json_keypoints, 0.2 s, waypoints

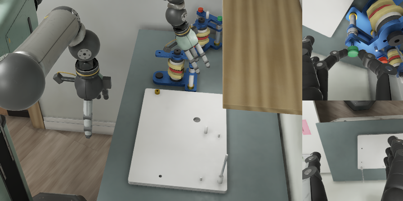R 350 -133 379, 0 0 -100, 0 100 0, 126, tips 0 -75 145, 23 74 147, 0 74 147, -23 74 147. L 631 392 187, 31 20 -93, -50 86 2, 18, tips 0 20 145, 23 -78 145, 0 -16 146, -23 -78 145. Base. Camera 585 -939 1223, -6 72 -70, 100 9 0
{"right": {"points": [350.2, -133.3, 498.9, 350.0, -206.5, 379.0, 350.0, -60.4, 378.8], "thumb": [0.0, -75.3, 145.1], "index": [23.0, 73.6, 146.7], "middle": [0.0, 73.6, 146.7], "ring": [-23.0, 73.6, 146.7]}, "left": {"points": [594.1, 368.0, 298.9, 621.4, 408.3, 187.6, 640.4, 375.6, 186.9], "thumb": [0.0, 19.7, 144.9], "index": [23.0, -78.4, 145.0], "middle": [0.0, -15.8, 146.4], "ring": [-23.0, -77.7, 145.2]}, "base": [0.0, 0.0, 0.000]}

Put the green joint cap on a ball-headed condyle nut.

{"right": {"points": [351.3, -133.8, 498.5, 350.8, -206.9, 378.6, 350.9, -60.8, 378.5]}, "left": {"points": [597.3, 366.6, 295.1, 626.2, 401.8, 183.4, 637.7, 381.9, 182.5], "thumb": [0.0, 8.2, 140.9], "index": [23.0, -78.7, 144.9], "middle": [0.0, -0.5, 139.7], "ring": [-23.0, -78.2, 144.8]}}
